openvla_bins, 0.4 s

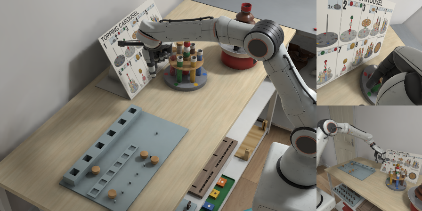R -17 -148 1875, 8 75 66, 10 -66 74, 23, tips 21 36 176, 22 99 178, 9 62 106, -14 57 94, -30 56 84. Base. Camera 1290, 0 -76 -66

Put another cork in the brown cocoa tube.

95 179 88 128 128 138 44 128 128 128 128 128 128 128 128 128 128 128 128 128 128 128 128 128 128
